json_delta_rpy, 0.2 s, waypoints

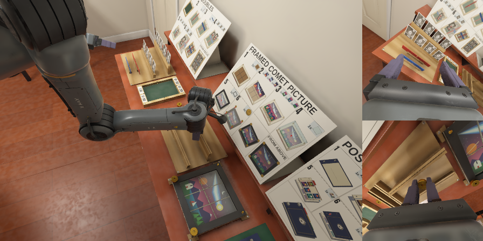R 340 -338 87, -1 1 -100, -80 -60 0, 23. L 394 327 172, 80 -26 -53, -8 -94 34, 94. Base. Camera -54 -654 807, 44 45 -78, 71 -70 -1

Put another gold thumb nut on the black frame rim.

{"right": {"position": {"x": -9.5, "y": -53.7, "z": 0.5}, "rotation": {"roll": -0.4, "pitch": -0.4, "yaw": 9.5}, "grip": 0.17}, "left": {"position": {"x": 0.3, "y": 0.0, "z": -0.4}}, "base": {"forward": -0.1, "left": 0.0, "turn_left": 0.0}}
